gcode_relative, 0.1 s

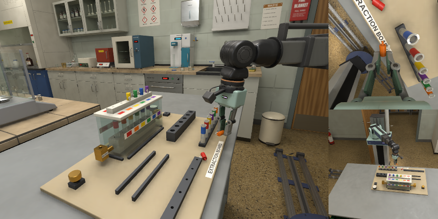R 526 350 946, 7 0 -100, 90 -44 6, 12. Base. Camera 457 888 1193, 44 -84 -32, -89 -45 -3

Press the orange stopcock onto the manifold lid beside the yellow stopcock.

G91 G1 X18.2 Y7.5 Z14.2 A-3.1 B-5.3 C7.3 S0.5
